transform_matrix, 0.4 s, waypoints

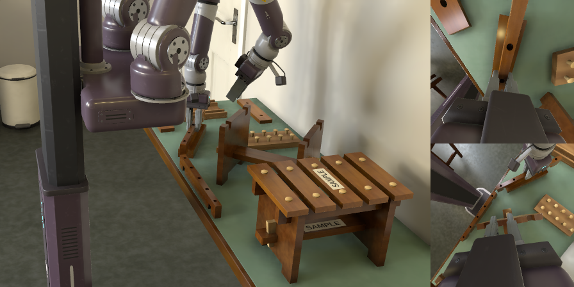R 352 85 252, -36 34 -87, 69 72 -1, 23. L 307 308 63, -1 -1 -100, 87 -49 0, 18. Base. Camera -262 -1411 842, 32 85 -42, 94 -33 5
right matrix: -0.623 0.692 -0.363 0.352 0.602 0.721 0.342 0.085 0.499 -0.006 -0.867 0.252; gripper: 0.023
left matrix: 0.490 0.872 -0.005 0.307 0.872 -0.490 -0.006 0.308 -0.008 -0.002 -1.000 0.063; gripper: 0.018
base: 0.000 0.000 0.000

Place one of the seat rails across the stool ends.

right matrix: -0.624 0.692 -0.362 0.352 0.602 0.721 0.343 0.085 0.499 -0.004 -0.867 0.253
left matrix: 0.490 0.872 -0.005 0.307 0.872 -0.490 -0.006 0.308 -0.008 -0.002 -1.000 0.103; gripper: 0.000
